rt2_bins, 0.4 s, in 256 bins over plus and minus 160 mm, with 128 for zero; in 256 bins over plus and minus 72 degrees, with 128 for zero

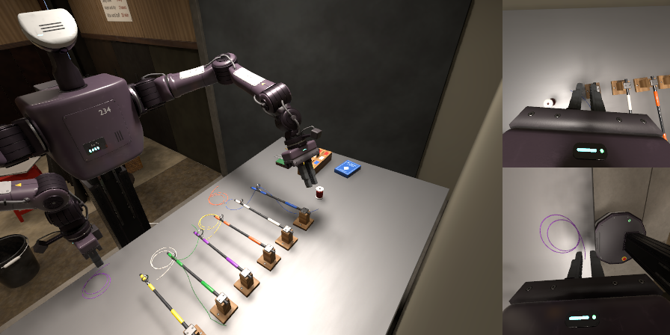R 290 -203 885, 0 0 -100, -100 -2 0, 14. L 684 367 1005, 50 -12 -86, -18 -98 4, 14. Base. Camera 1033 -231 1545, -59 58 -57, 74 67 -9

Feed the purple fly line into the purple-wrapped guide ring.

0 127 129 110 128 128 128 229 128 128 128 128 128 128 223 128 128 128
